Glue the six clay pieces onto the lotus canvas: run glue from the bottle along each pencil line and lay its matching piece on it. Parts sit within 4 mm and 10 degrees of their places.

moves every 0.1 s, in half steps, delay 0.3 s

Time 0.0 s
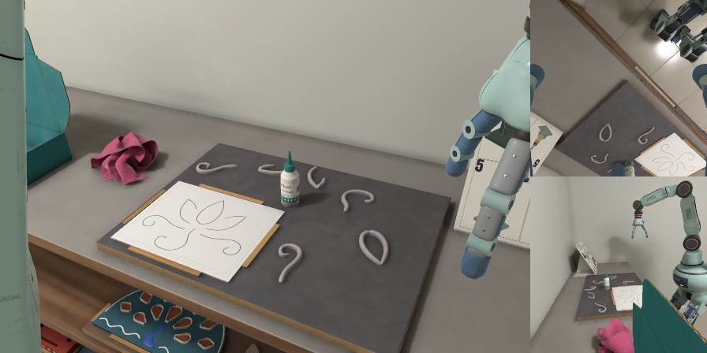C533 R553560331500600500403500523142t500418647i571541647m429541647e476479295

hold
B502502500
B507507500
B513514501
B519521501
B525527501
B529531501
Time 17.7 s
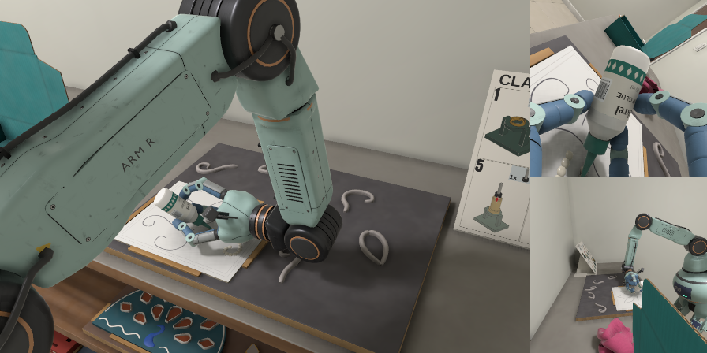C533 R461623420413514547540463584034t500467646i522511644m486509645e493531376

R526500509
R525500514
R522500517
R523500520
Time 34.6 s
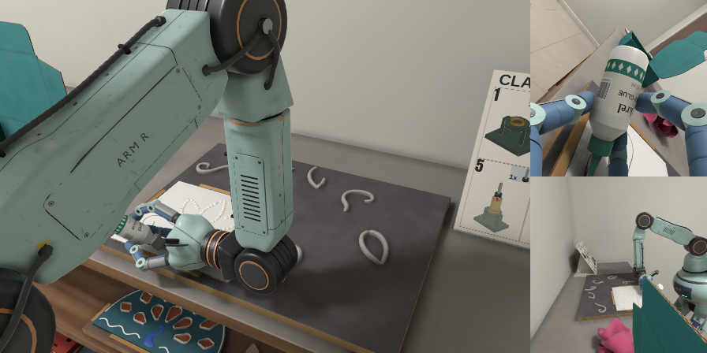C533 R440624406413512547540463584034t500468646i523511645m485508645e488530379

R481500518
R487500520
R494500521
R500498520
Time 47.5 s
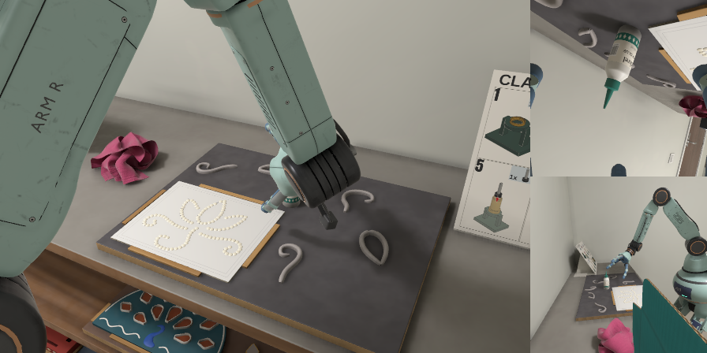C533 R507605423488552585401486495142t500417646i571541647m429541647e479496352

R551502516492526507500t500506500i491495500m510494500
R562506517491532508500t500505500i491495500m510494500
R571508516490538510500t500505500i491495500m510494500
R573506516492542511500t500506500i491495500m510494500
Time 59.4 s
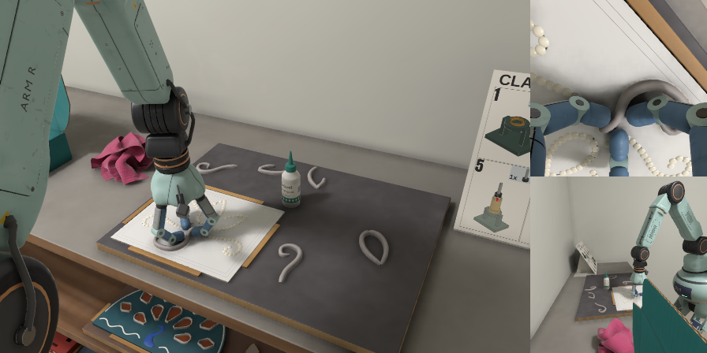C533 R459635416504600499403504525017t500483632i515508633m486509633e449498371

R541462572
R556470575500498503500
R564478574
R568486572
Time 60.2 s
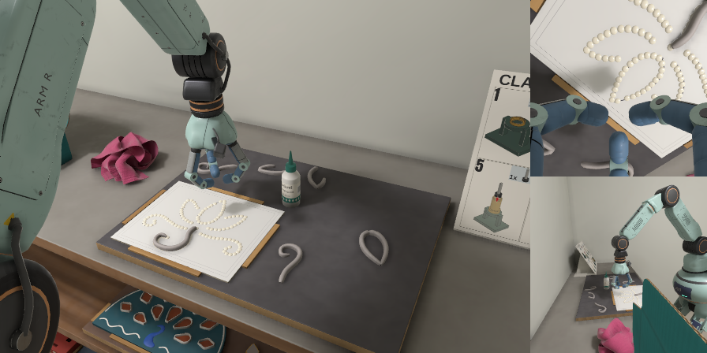C533 R476621442502600499403502523022t500481632i516509633m483510633e456506378

R582510557502498501500
R584514554
R585520550
R584528539502500501500
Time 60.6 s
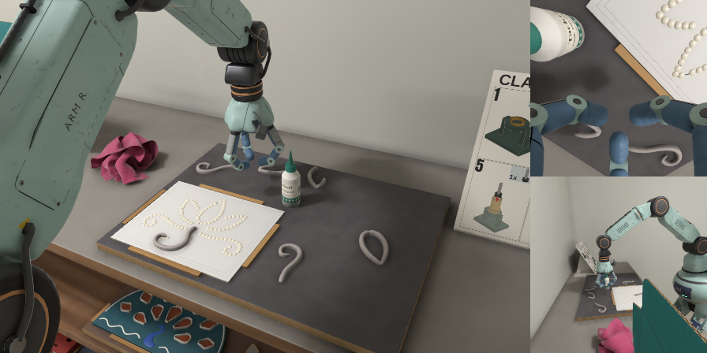C533 R493621456501600499403501522022t500481632i516509633m483510633e465520386

R576532525
R558532509
R535526497
R515514497
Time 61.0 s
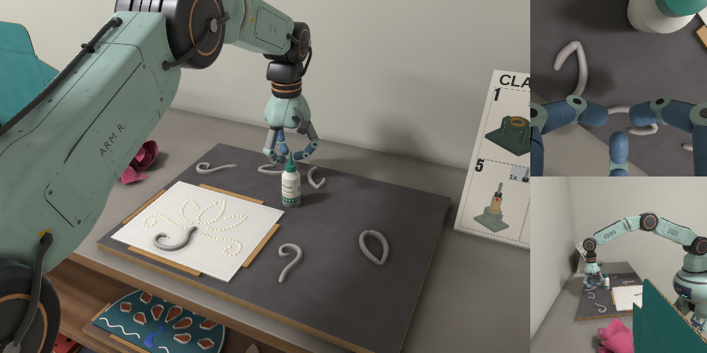C533 R509625464499600499402500522022t500481632i516509633m483510633e473536391

hold
R500500500
hold
R500502500
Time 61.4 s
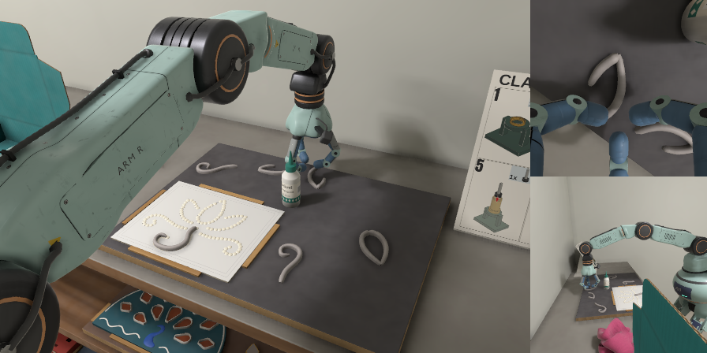C533 R518631465499600500402499522022t500481632i516509633m483510633e479545392

R502516501
R500530503500502500500
R500530503
R499522502
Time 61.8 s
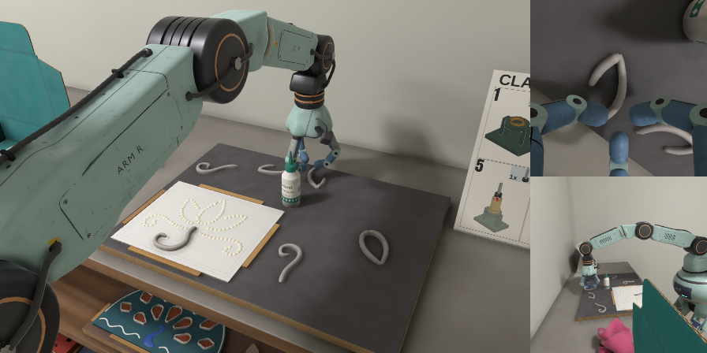C533 R518631465500600500402500522022t500481632i516509633m483510633e478545392

R500514500
hold
hold
Rt500505500i496498500m504498500
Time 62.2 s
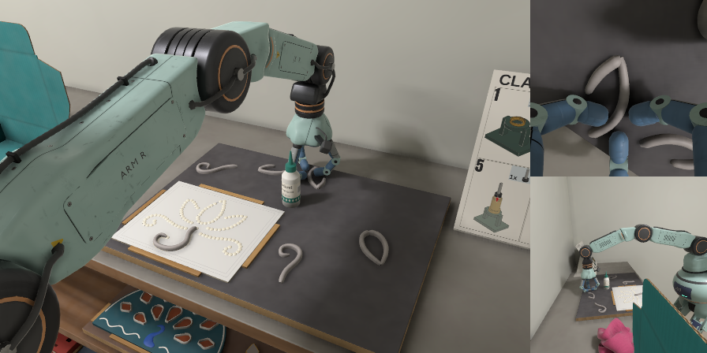C533 R518637466500600500403500523022t500481632i516509633m483510633e479549393

hold
hold
Rt500504500i496498500m504497500
Rt500504500i496498500m504497500
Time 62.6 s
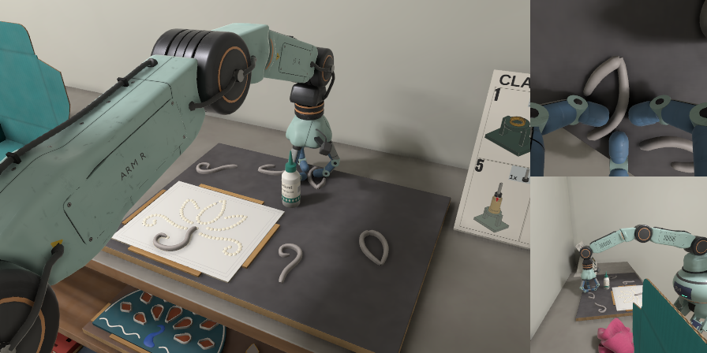C533 R518637466500600500403500522017t500484632i515508632m485509632e479549393

Ri496498500
Rt500500499i499499499m501499499
Rt500501498i496498497m503498497
hold
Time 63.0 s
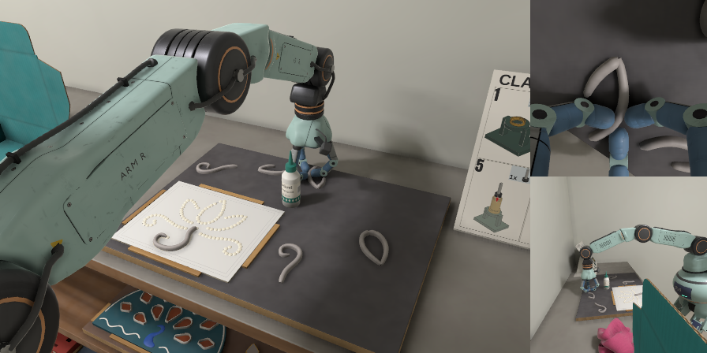C533 R518637466500600500403500522011t500487633i512507633m488507633e479549393

Rt500503499i496498498m504498498
Ri498497499
hold
Rm503497498
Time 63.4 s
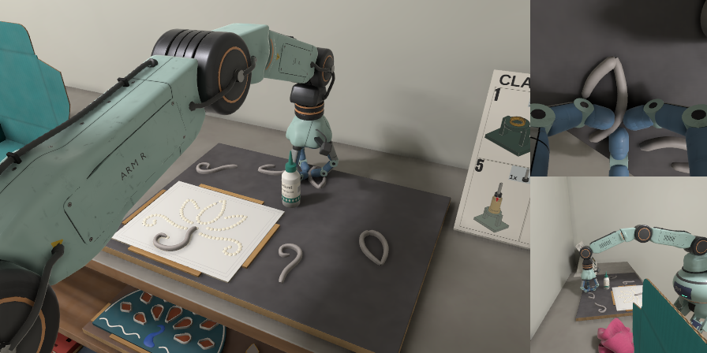C533 R518637466500600500403500522010t500487632i510507632m489507632e479549393

R498500499
R498494499
R499482502
R490468507500504500500
R477458513500512500500
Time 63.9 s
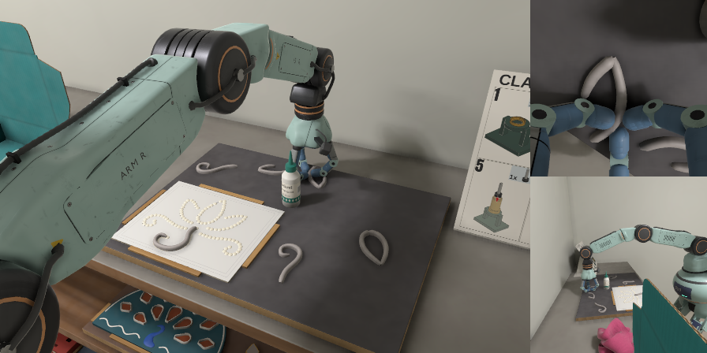C533 R518637466500600500403500523009t500487632i510507632m489507632e479548393

R466450512500526500500
R457446507500542500500
R458452498500556500500
R462462491500562500500
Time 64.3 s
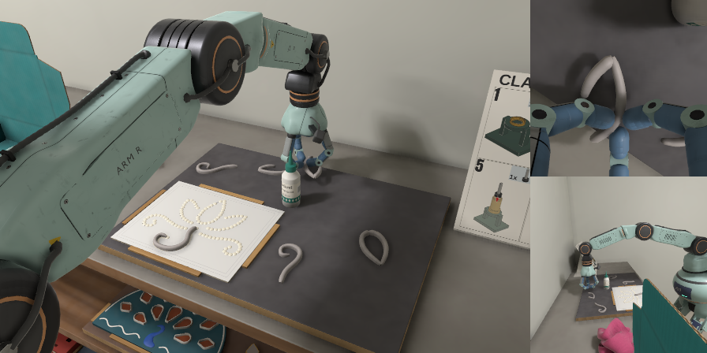C533 R514629467500600500404500529009t500487632i510507632m489507632e477546393

R467474485500564500500
R472482481500566500500
R473486479500566500500
R474488478500564500500
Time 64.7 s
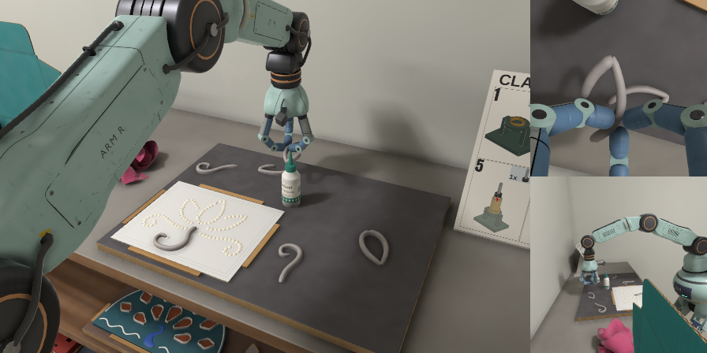C533 R506620467500600500425500566009t500487632i510507632m489507632e472534391

R475492476500564500500
R478494476500566500500
R479496474499566502500t500503498i500497499m502497499
R481498473499566502500
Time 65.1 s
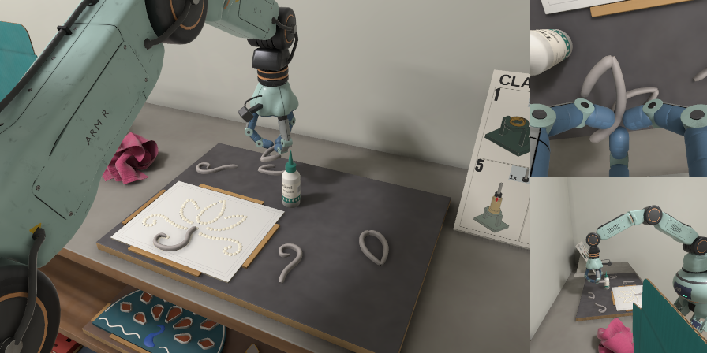C533 R499617461501600501471500596009t500487632i510507632m489507632e467522387

R481498473500566500500
R481500473500564500500
R481502473500564500500
R481502473499564502500
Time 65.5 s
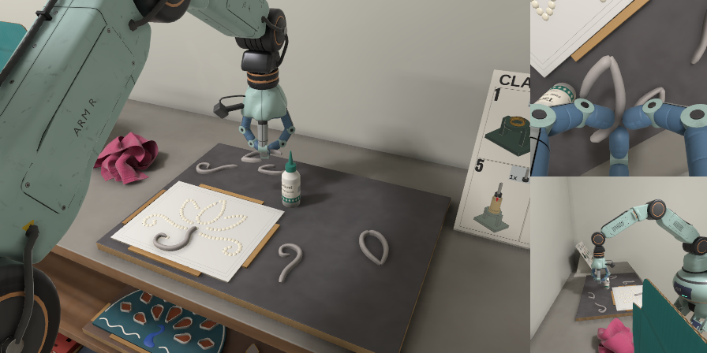C533 R495617456500600500515500599009t500487632i511506632m489507632e465517384

R482504471499566502500
R482504471500566500500
R483506469500566500500
R483506469500566500500
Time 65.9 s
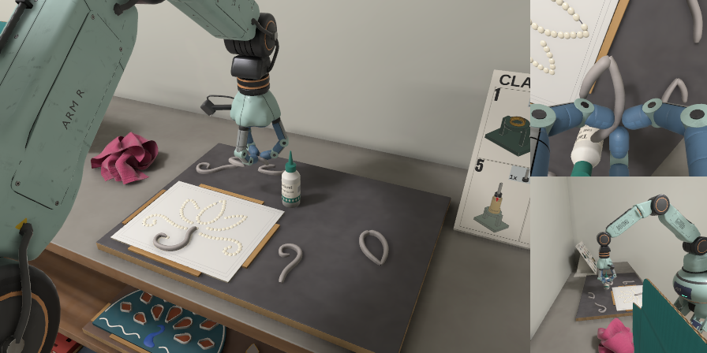C533 R491617450500600500560500580009t500487632i511506632m489507632e463512381

R483508469498566499500
R483508469498566499500
R484510468500566500500
R484510468500566500500
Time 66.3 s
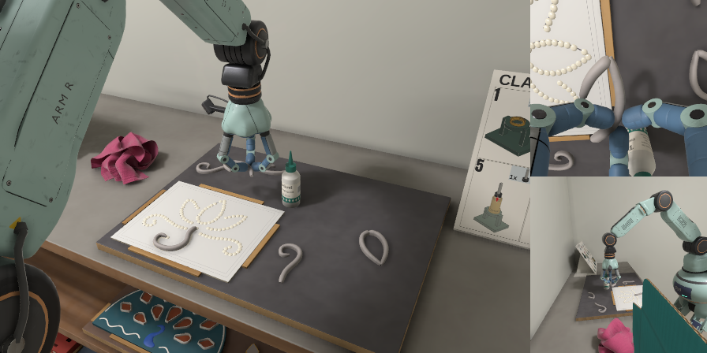C533 R487619442500600500594500535009t500487632i511506632m489507632e460506376

R486510469499566502500
R486510469500564500500
R485514466500566500500
R484514468500566500500
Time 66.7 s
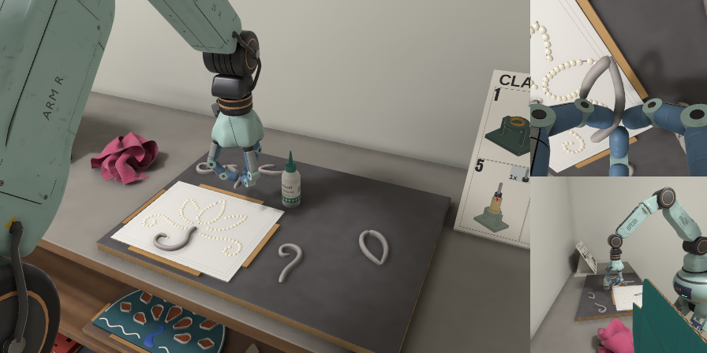C533 R483620436500600499600500492009t500487632i511506632m489507632e459504374

R486514469500564500500
R485516466500566500500
R485518466500566500500
R487520467500564500500
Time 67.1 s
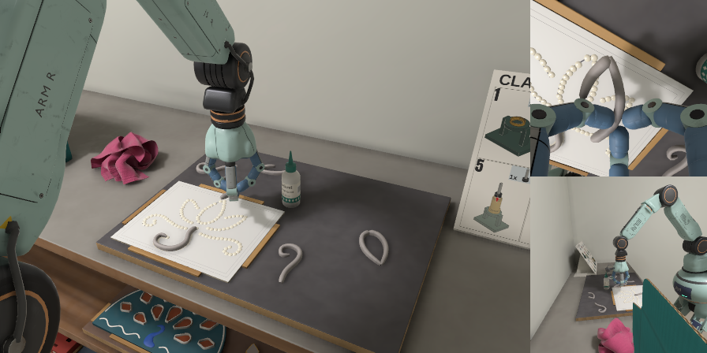C533 R480624428499600500581500441009t500487632i511506632m489507632e458500371

R487522470500560500500
R489522474500552500500
R492522481498536499500
R497520488497522500500
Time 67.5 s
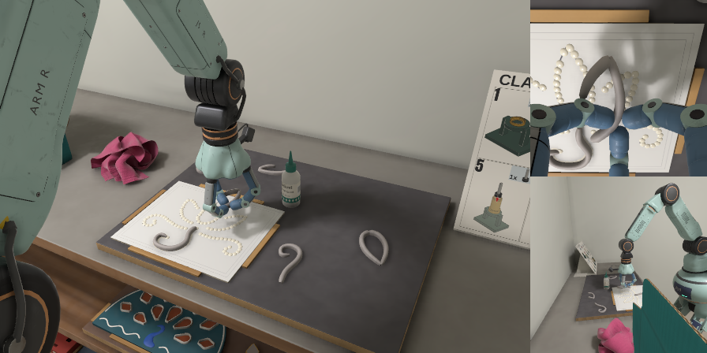C533 R477628421499600500544500410009t500487632i511506632m489507632e457499370

R499510494500510500500
hold
R500500500500500500500
hold
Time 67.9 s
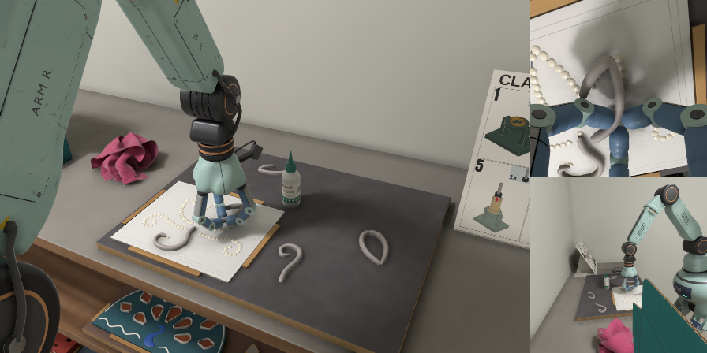C533 R476632418499600499526499403009t500487632i511506632m489507632e457500370

R500502500500502500500
R498506499500506500500
R497512498500510500500
R497514498500508500500
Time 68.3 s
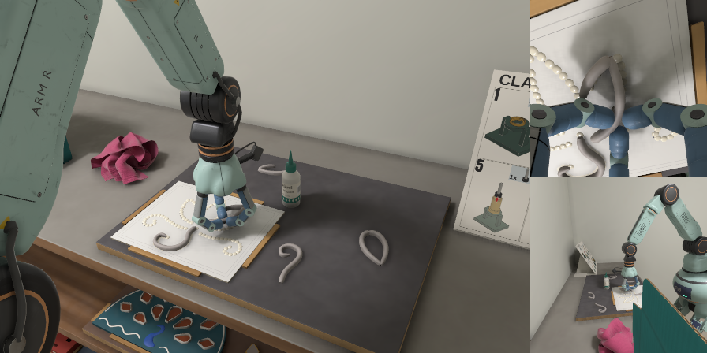C533 R476632418499600500524500403009t500487632i511506632m489507632e457500371

R498514499
R500514500
R500512500t500502498i500498499m501497498
Rt500501500i500499500m500499500
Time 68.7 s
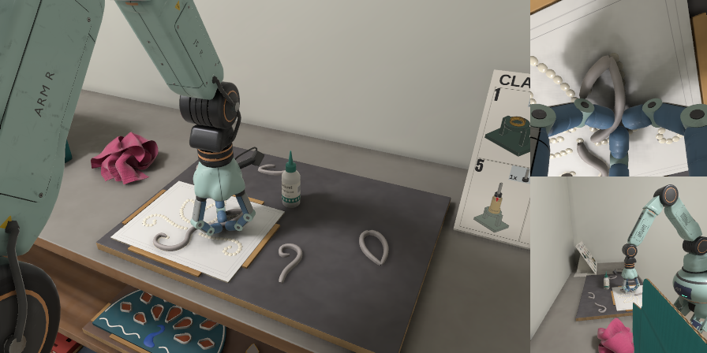C533 R475635418499600500519500402009t500487632i511506632m489507632e458501372

Rt500499500i501501500m499501500
Rt500497500i503502500m497502500
Rt500496500
hold
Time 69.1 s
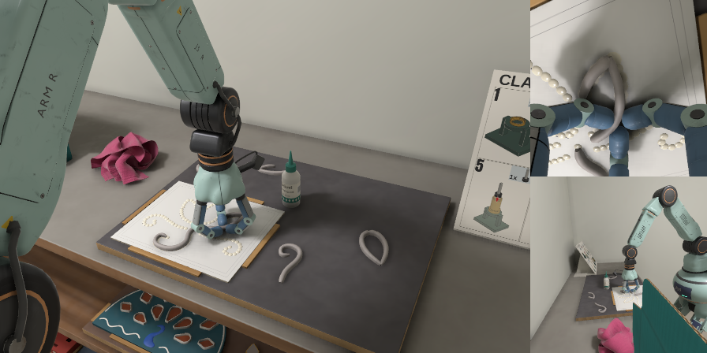C533 R475636418499600500520500402010t500487632i511506632m489507632e458502373

R500500500i502501501m497501501
Rt500498501i502501501
R500498500i502501501m498501501
Rm498501501
hold
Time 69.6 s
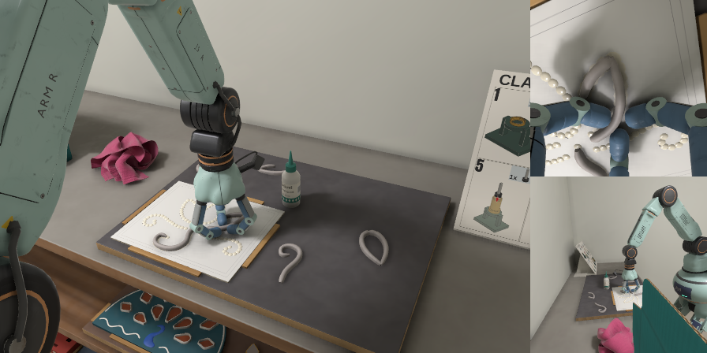C533 R475636418499600500520500402016t500483632i513508632m487508632e458502373

hold
R502490501
R500478503t500497500i503502500m498501500
R498466516500496500500
R495462534500492500500t500498500m498501500
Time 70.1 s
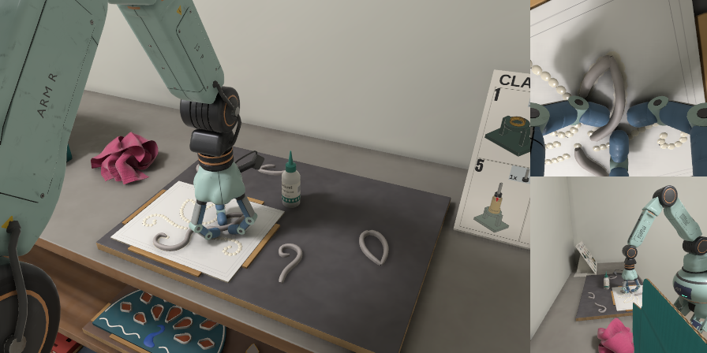C533 R475636418499600500520500402019t500482632i515509632m485509633e458501372

R492466560500486500500
R489476580500480500500
R488486592500478500500
R487492593500478500500
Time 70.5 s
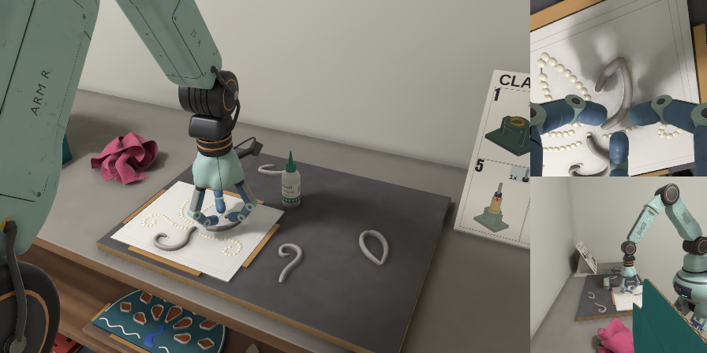C533 R475628423499600500524500403024t500480632i518510632m483510633e456500371

R487496593502478501500
R487500593502478501500
R487506593502478501500
R487510593501478498500
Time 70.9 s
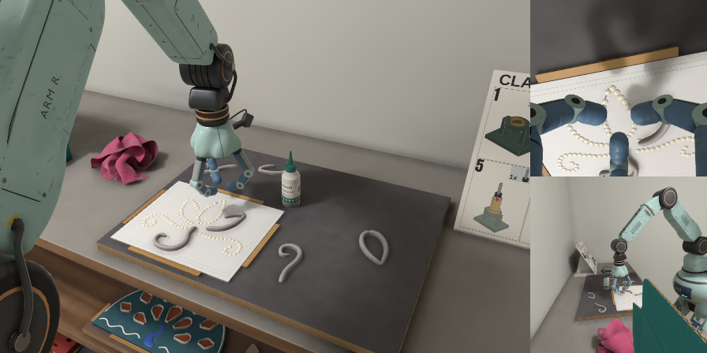C533 R472625440500600499538499407025t500480632i518510632m483510633e455506378

R489514587501480498500
R489516577502480501500
R494520554502486501500
R497520530503494500500
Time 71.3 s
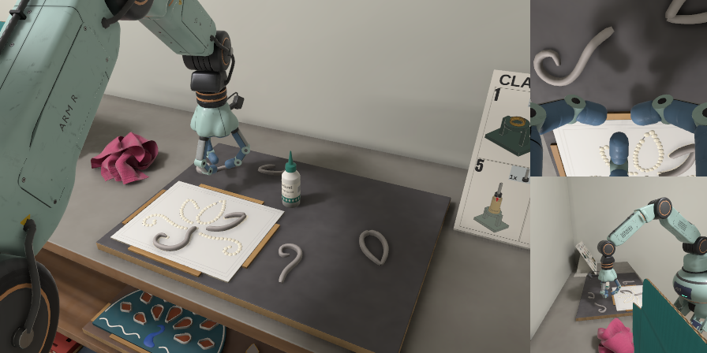C533 R469627464500600499555499416025t500480632i518510632m483510633e454524391

R497512513503498500500
hold
hold
hold
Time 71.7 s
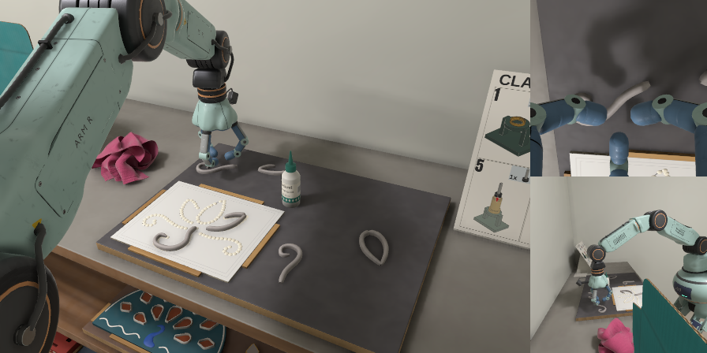C533 R468631474499600499562500421025t500480632i518510632m483510633e454533396

R501504498500508500500
R499510494500516500500
R499518492500522500500
R499522492500522500500
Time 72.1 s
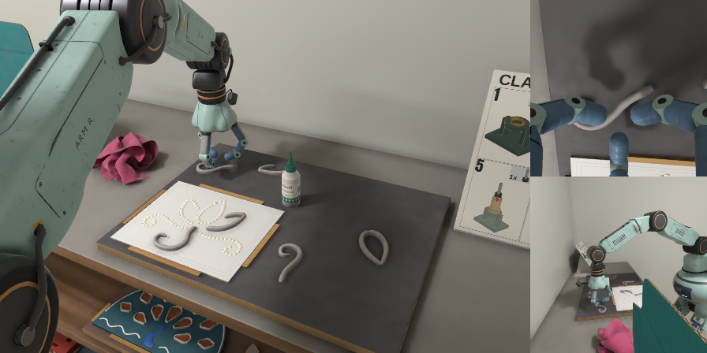C533 R468631474499600500562500421025t500480632i518510632m483510633e454533396

R499524494500514500500
R498520499
R500512500
R500504500
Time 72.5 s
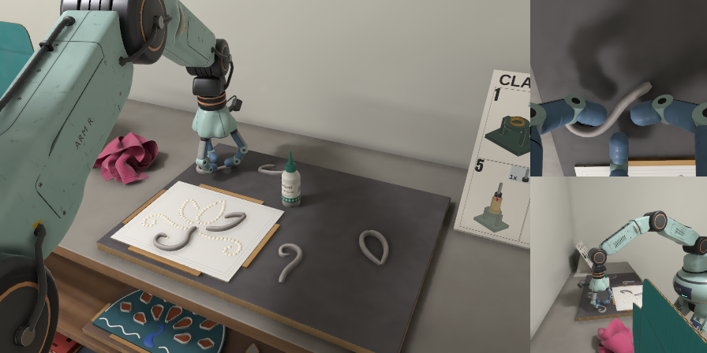C533 R468634472499600500550500413025t500480632i518510632m483510633e454533396

hold
Rt500506500i496498500m504497500
hold
Rm504497500
Rt500504500i496497500m504497500
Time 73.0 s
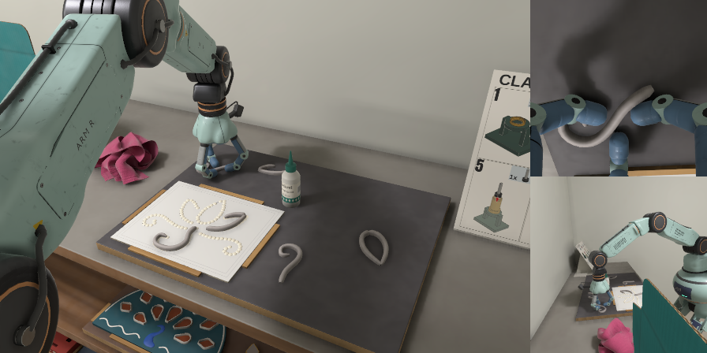C533 R468637472499600500548500412025t500480632i518510632m483510633e454534397

Rt500503500i496497500m504498500
Rt500501500i496497500m504498500
Rt500498500i496497500m500500499
Ri496497500
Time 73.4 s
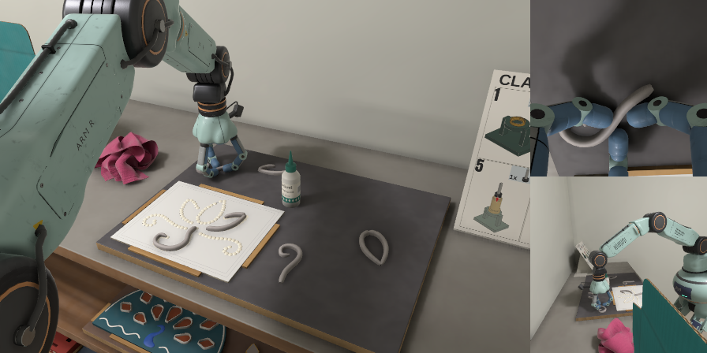C533 R468637472499600500548500412015t500486632i514508632m487508633e454534397

Rt500502498i498499498m502498498
Rt500504498i497498497m504497498
hold
hold
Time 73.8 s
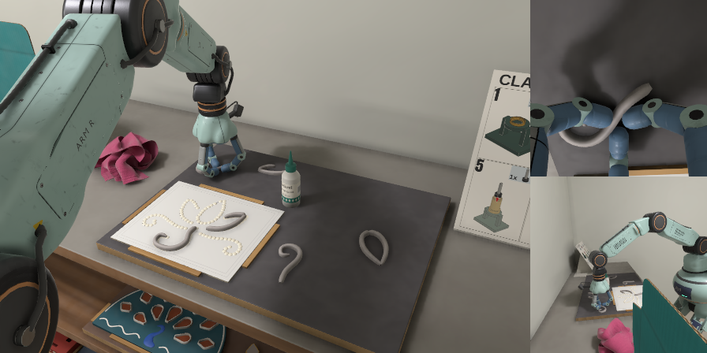C533 R468637472499600500548500412011t500485633i510506633m488507632e454534397

hold
R500492500i499498499
R501482498
R500474493500492500500
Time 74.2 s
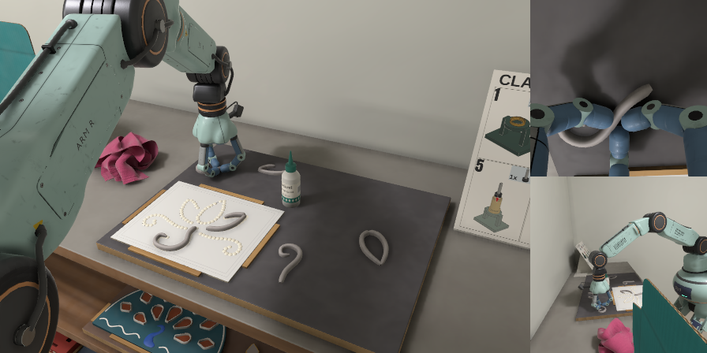C533 R468637472499600500548500412009t500486632i509507632m490507632e454534397

R502470484500482500500
R503470472500466500500
R505474461500452500500
R506480452500442500500
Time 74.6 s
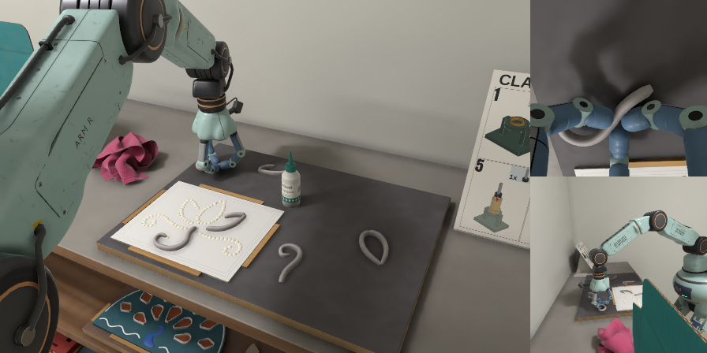C533 R468634472499600500550500414009t500486632i509507632m490506632e454532396

R507484448500438500500
R507486448500436500500i500497499
R506490449497436500500
R504494448497436500500
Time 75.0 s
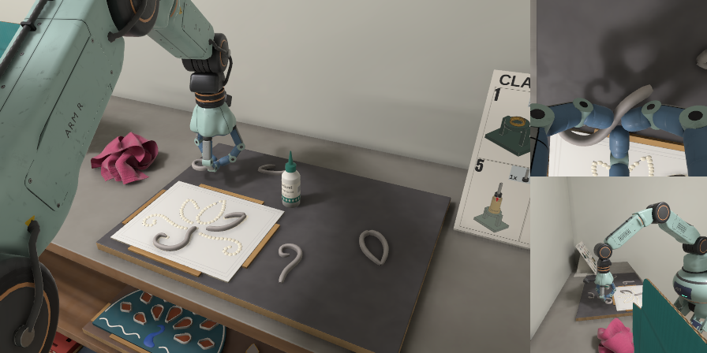C533 R469628462500600500580501440008t500486632i509507632m490506632e454519388

R506494446500434500500
R508494446500434500500
R508496446500436500500
R507500448499436502500
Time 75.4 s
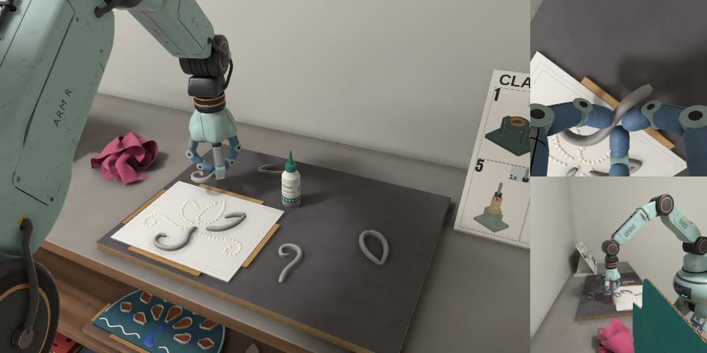C533 R470626450500600500599500485008t500486632i509506632m490507632e454510382

R504502448497434500500
R506502446498434499500
R507502448500436500500
R507504448500436500500
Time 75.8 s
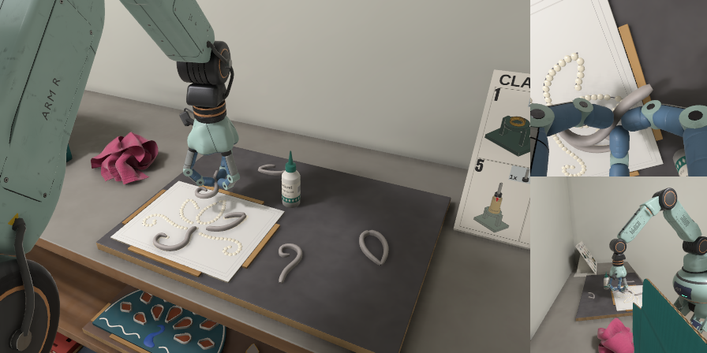C533 R471625440499600500596501527008t500486632i509506632m490507632e455505377

R506506449500436500500
R507508448497434500500
R507510448497436500500
R505514454500444500500
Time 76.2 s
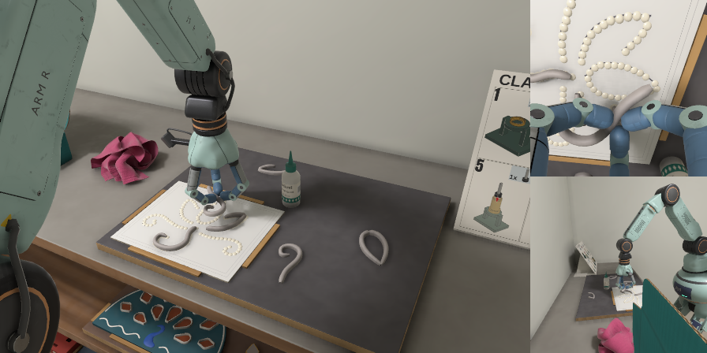C533 R473626427500600500568500574008t500486632i509506632m490507632e455499371

R503516460500450500500
R502518471500464500500
R503518482498478499500
R502512491497490500500
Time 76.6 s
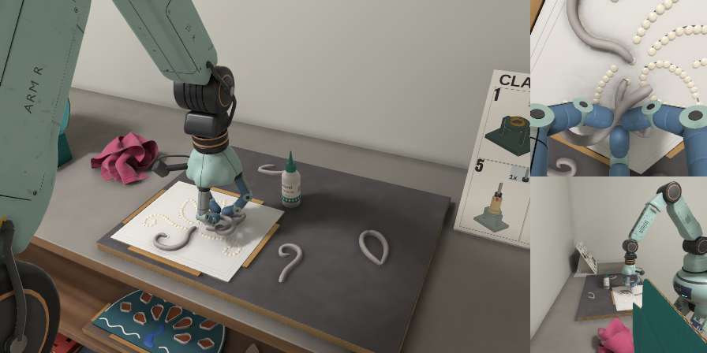C533 R474629416500600500528500596008t500486632i509506632m490507632e456497367

hold
R500500500500500500500
hold
hold
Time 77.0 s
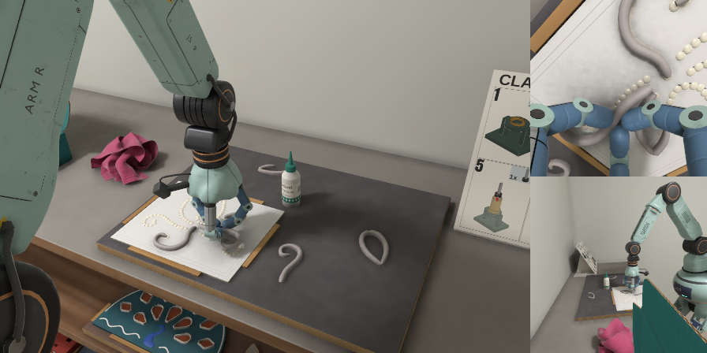C533 R475632413500600499514501599008t500486632i509506632m490507632e456497368

R500506503
R500514503
R500516500503500500500
R500514500
R500512500500500500500
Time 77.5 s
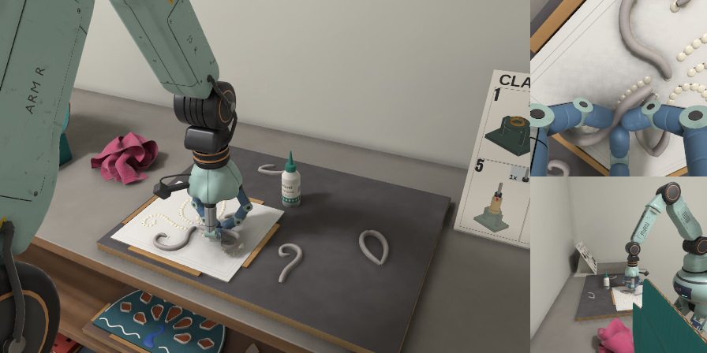C533 R475632413500600499514501599008t500486632i509506632m490507632e457498368

R500510500
R500506500t500501500i500499500m500499500
Rt500499500i501501500m499501500
Rt500497500i503502500m497502500
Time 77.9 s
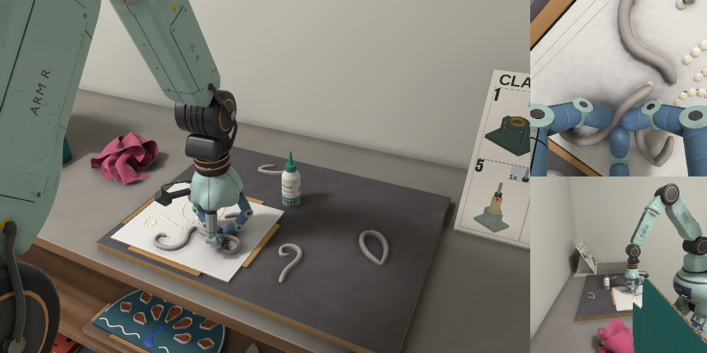C533 R475635413500600500514500599008t500486632i509506632m490506632e457499370

Rt500496500i504502501m496502500
Ri504502501
Rt500499500i504502502m498501500
Ri505503502
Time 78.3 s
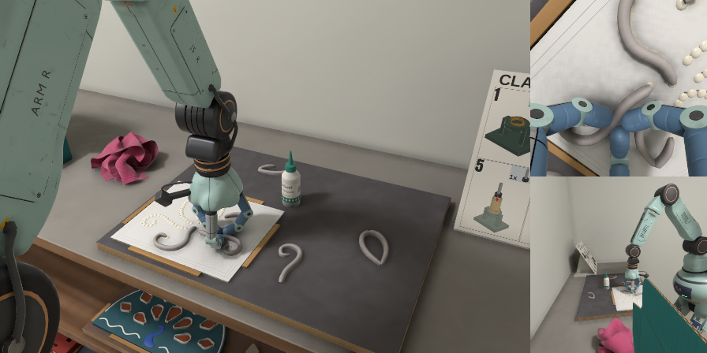C533 R475636413500600501514499599011t500484632i509507630m489507632e457499370

Ri505503503
Ri506503503
R499502502i506504504
Ri506504504
Ri505503503
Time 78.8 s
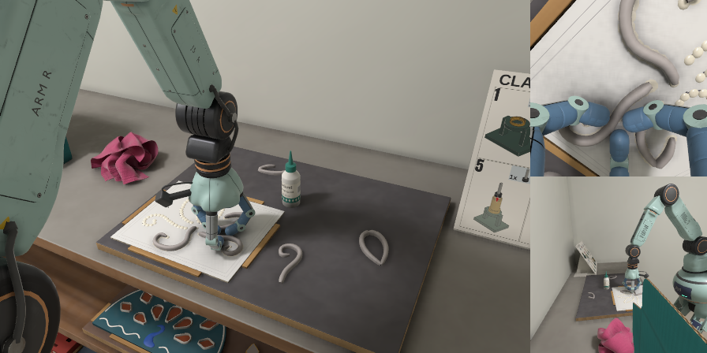C533 R475636413500600501514499599015t500482632i510507630m487509632e458499370

Ri505504504
hold
R500500500i505504504
R500490500
R502480501500502500500t500498500i508505503m498501500
R514472501500510500500i505503501m497501501
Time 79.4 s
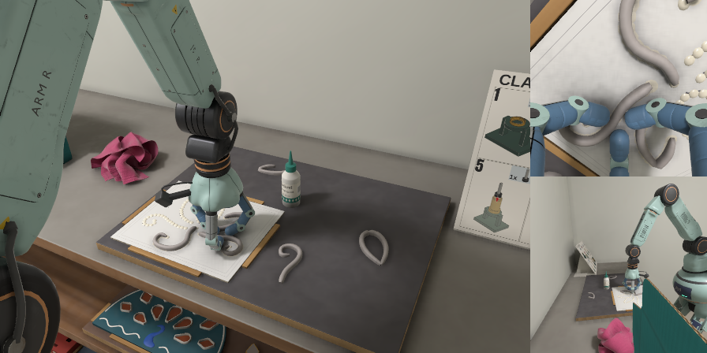C533 R475636413500600500514500599017t500482632i513508632m487509632e457499370

R531468496500520500500i501500499
R552472492500532500500i498498498
R571478489498544499500
R585482487498554499500i498498499m499500500
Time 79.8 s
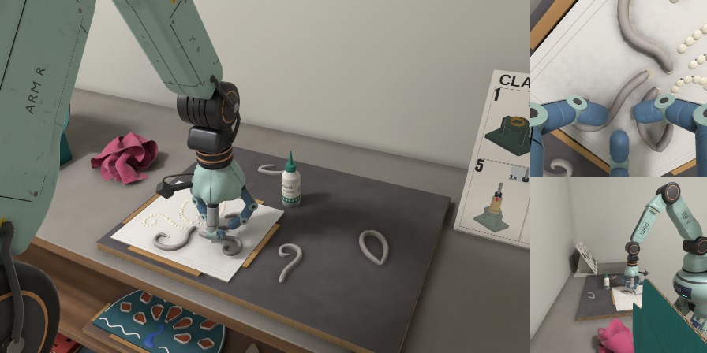C533 R477631413500600501519499598024t500481632i520513635m485509632e457497368

R593488488500560500500
R597492486500562500500
R597496486498562499500
R598498487500564497500
